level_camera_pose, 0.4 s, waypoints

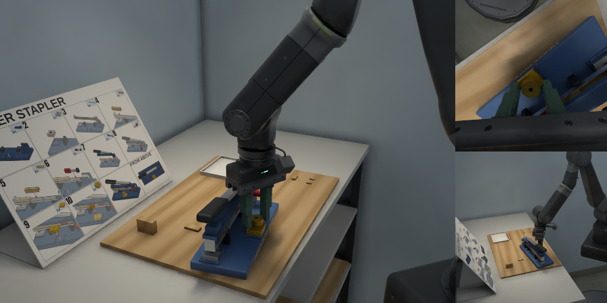R 49 446 752, 0 100 -1, -82 0 -58, 34. Base. Camera 1349, -1 38 93, 100 1 0
R512611438500600499418500442034 B500500500

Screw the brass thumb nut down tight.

R512612438500600499417500444015
